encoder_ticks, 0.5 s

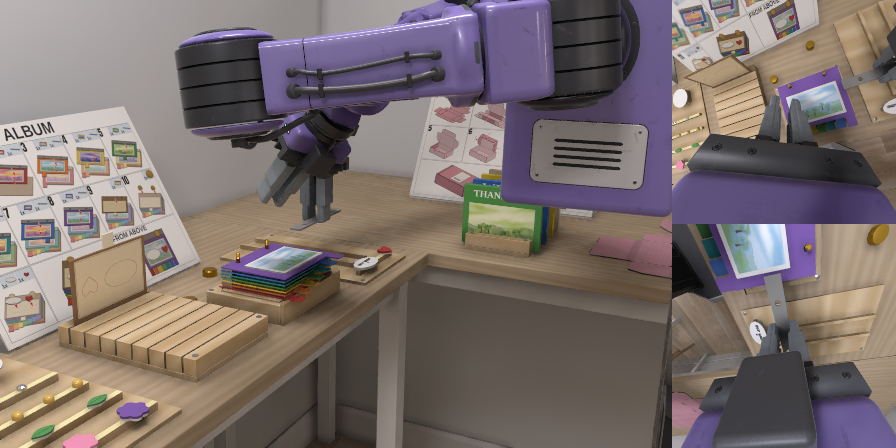R joints 102 44 63 105 -63 -83 -2, 481 -176 78, -1 0 -100, 100 -10 -1, 17. L joints 83 25 86 120 -106 -106 -87, 474 -3 150, 63 -6 -77, -49 -81 -34, 15. Torso joints 806. Base. Camera -8 974 400, 35 -90 -26, -93 -37 1
3203,2550,2761,3248,1332,1109,2024,17,2989,2338,3022,3411,848,846,1058,15,806,0,0,2048

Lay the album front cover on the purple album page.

3161,2339,2801,3064,1384,1107,2050,0,3003,2418,3131,3111,1231,862,1242,15,806,0,0,2048
